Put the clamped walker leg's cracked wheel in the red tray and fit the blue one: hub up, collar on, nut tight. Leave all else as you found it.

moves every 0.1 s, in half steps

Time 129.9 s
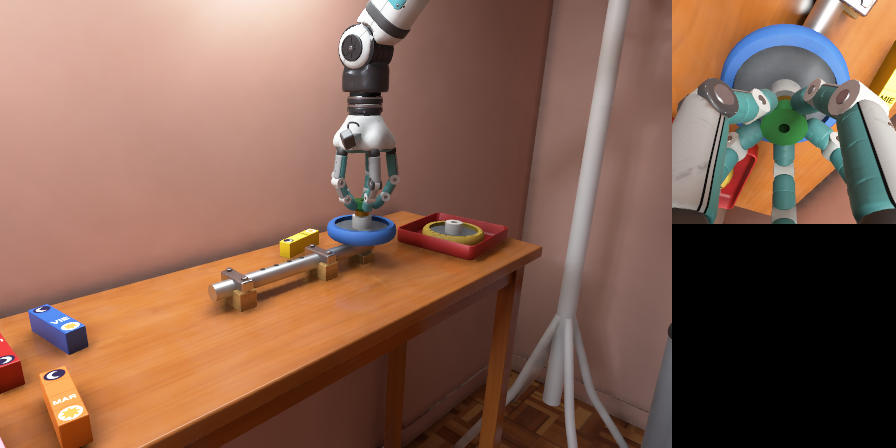C518 R513552450501600500480500598028t500478647i521493646m514518647r487518647l479492646e571421401

R503498500501606502500i481505490m485485489r513483489l518508490
R503496500500606500500
R503496500500608500500
R503498500500608500500
R503498500500608500500
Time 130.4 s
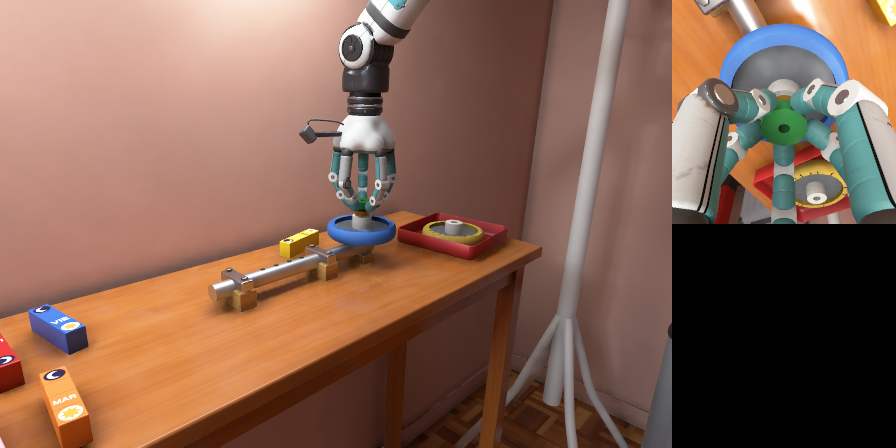C518 R513552450500600500571500571029t500478647i521493646m514519647r487518647l479493646e571421401

R503498500500608500500
R504498499500608500500
R504498499500608500500
R504498499500606500500
R504498499500600500500
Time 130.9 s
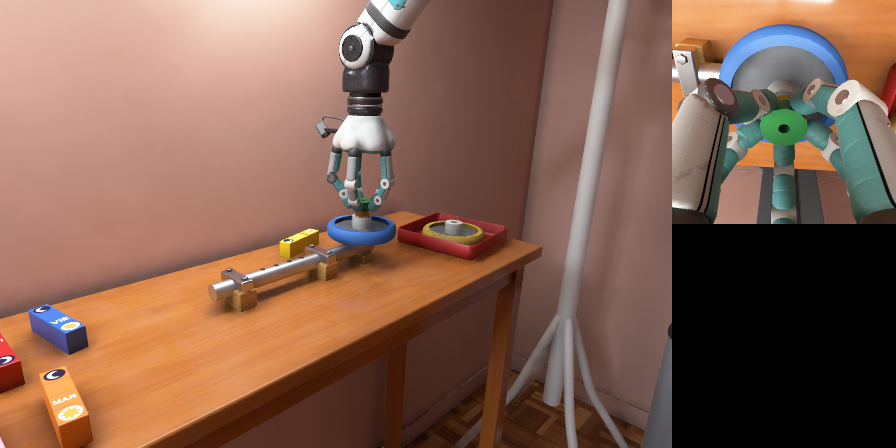C518 R513552450500600500598500479029t500478647i521493646m514519647r487518647l479492646e571421401

R504498499500564500500
hold
hold
R504496499500500500500i482505490l518509490
hold
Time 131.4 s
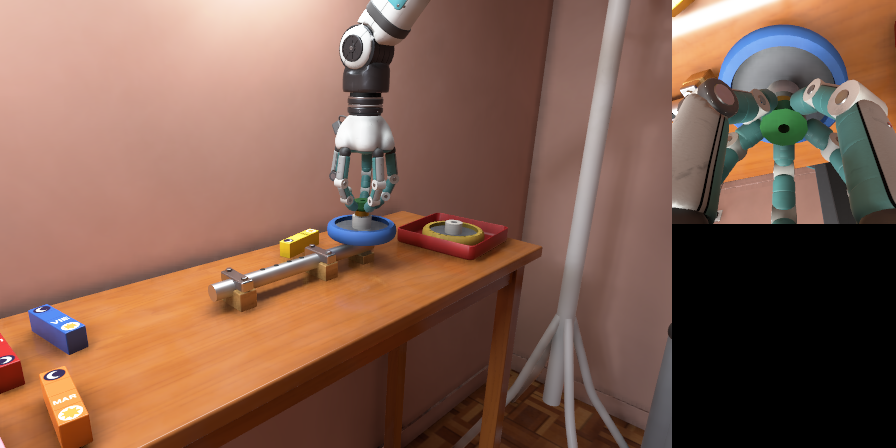C518 R513552450500600500588500452029t500478647i521493646m514519647r487518647l479492646e571421401

hold
Rt500511495i486504493m489488492r510487492l514507493
Rt500504499i495501498m496496498r504495498l505502498
Rt500499500i501500500m500501500r500501500l499500500
hold
Rt500500499m500501499r500501499
Rt500500499i500500499r500501499l500500499
Rt500498499i502499499m502502499r498502499l498500499
R502498499t500494500i506498500m503504500r496505500l494499500
Rt500494500r497504500l493499500
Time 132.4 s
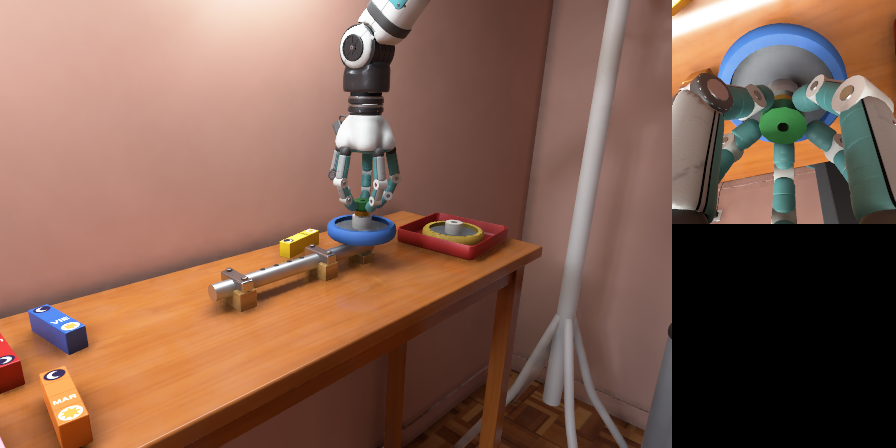C518 R513552450500600500588500453037t500473647i525492646m516522646r485521646l475491646e571421401

Rt500497500l496499500
R503498500501492502500i501500500l499500500
R503498500501456502500l501501500
R503498500500416500500
R501498502500396500500
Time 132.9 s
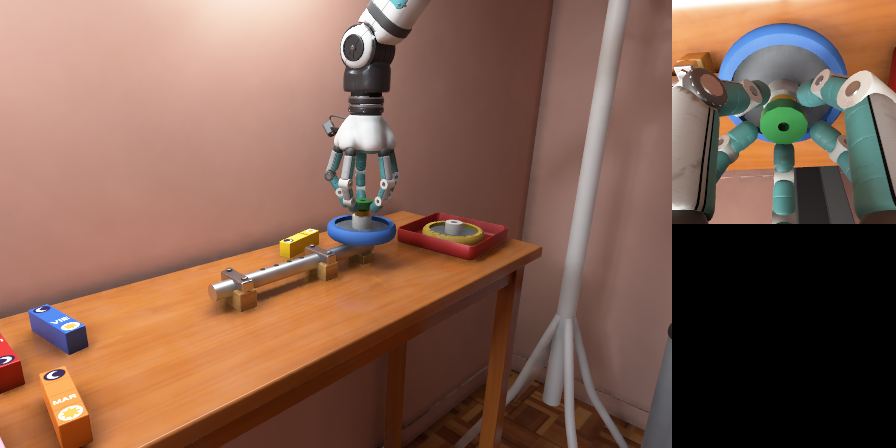C518 R513552450500600500596500473043t500470647i528491646m518524647r483524647l471491646e571421401

R503498500500394500500
R503498500500394500500
R503498500500392500500
R502498499498392501500
R502498499498392501500
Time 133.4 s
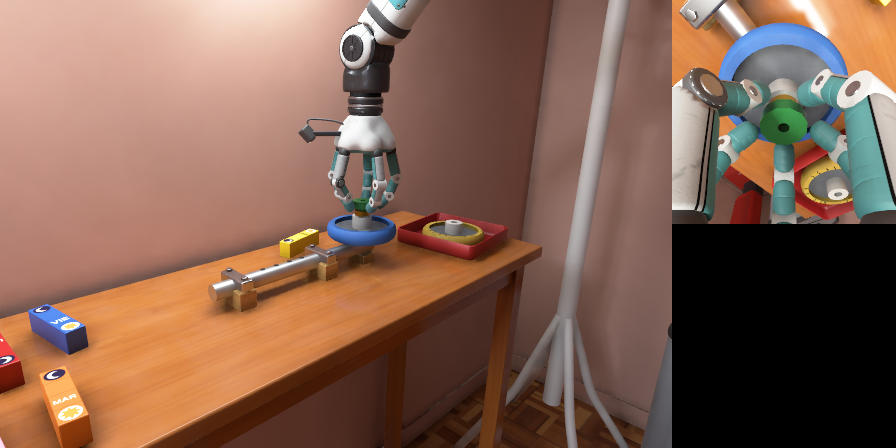C518 R513552450500600500568500573043t500470647i528491646m518524647r483524647l472491646e571421401

R503498500500392500500
R503498500500392500500
R503498500500394500500
R503498500500394500500
R503498500500392500500
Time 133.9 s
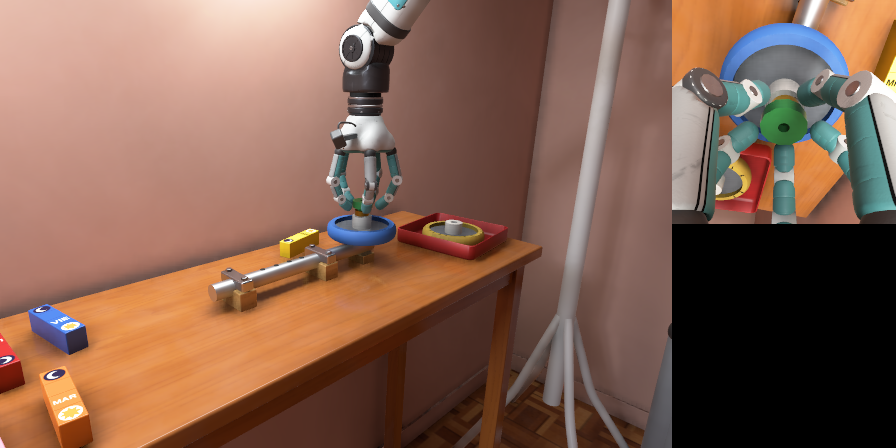C518 R513552450500600500476500597043t500470647i528491646m518524647r483524647l472491646e571421401

R502496499500392500500
R502498499500392500500
R503498500500392500500
R503498500498394501500
R503498500498394501500
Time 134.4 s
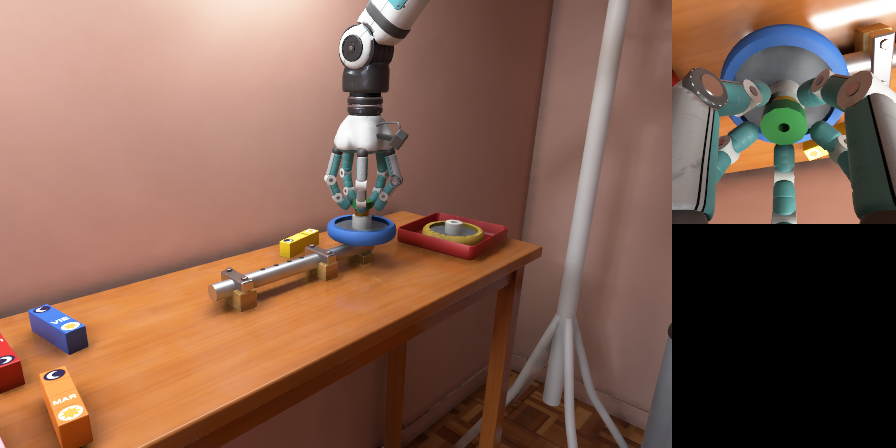C518 R513552450500600500406500533043t500470647i528491646m518524647r483524647l472491646e571421401

R503498500500392500500
R504498499501392502500
R502498499501392502500
R503498500500392500500
R503498500500392500500
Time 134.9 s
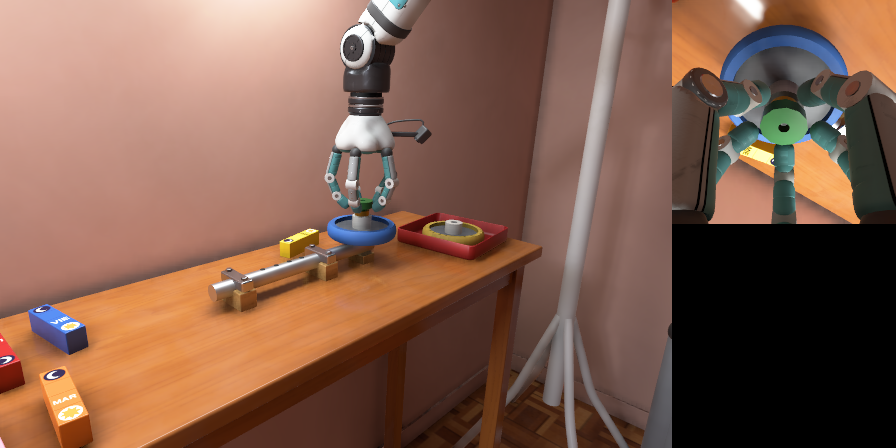C518 R513552450500600500421500438043t500470647i528491646m518524647r483524647l472491646e571421401

R503498500500394500500
R502496499500394500500
R502498499500392500500
R503498500501392502500
R503498500501392502500
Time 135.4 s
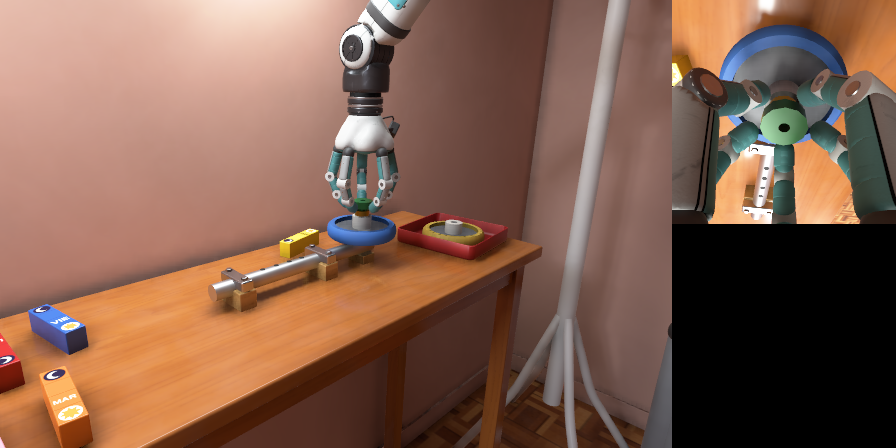C518 R513552450500600500509500400043t500470647i528491646m518524647r483524647l472491646e571421401

R503496500500394500500
R503498500500420500500
R503498500500462500500
hold
hold
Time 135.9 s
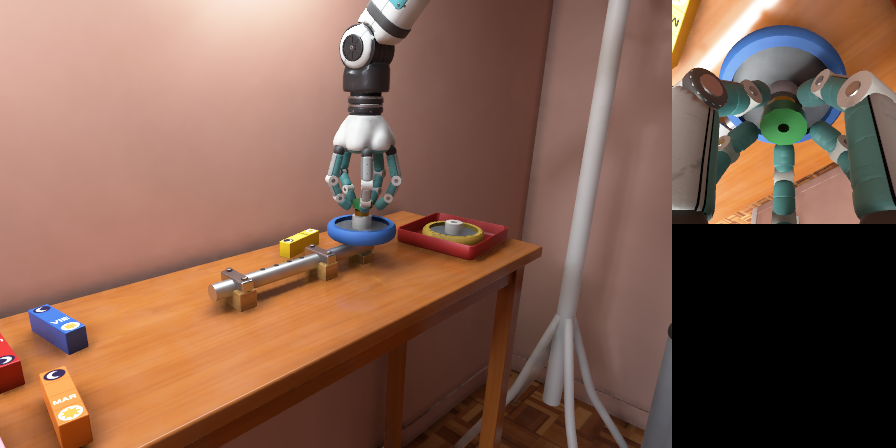C518 R513552450500600500561500420043t500470647i528491646m518524647r483524647l472491646e571421401

hold
hold
R502500499
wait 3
Rt500502500i498501500m499498500r501498500l501500500
Rt500505500i496502500m497496500r503496500l504501500
Rt500505500i496501500r503496500
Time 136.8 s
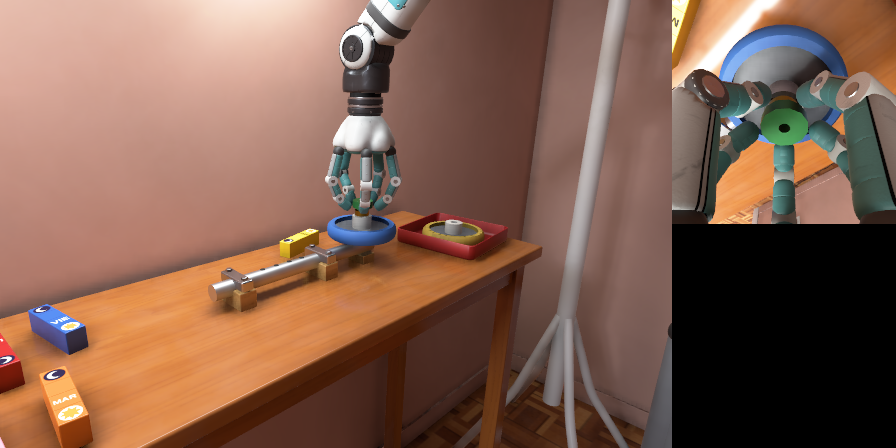C518 R513552450500600500560500420040t500472647i527492647m517523647r484522647l473491646e571421401

Rt500505500i495501500m497496500r503496500l504501500
Rt500505500i495501500m497496500r503496500l504501500
Rt500505500i495502500m497496500r500499500l504501500
Rt500500499i500500499m499499500l504501501
Rt500502499i498501499m498498499r502497499l501500500
